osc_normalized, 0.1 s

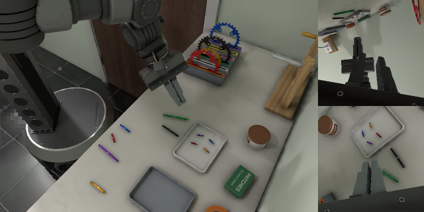R 601 -496 108, 41 -36 -84, -88 -40 -26, 4. L 567 -288 137, 41 -90 -16, 78 26 57, 20. Camera 527 -906 594, 3 63 -78, 100 -8 -3

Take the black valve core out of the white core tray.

[-0.025, 0.154, 0.049, 0.060, -0.091, -0.023, 1.00, 0.000, 0.000, 0.000, 0.000, 0.000, 0.000, 0.64]
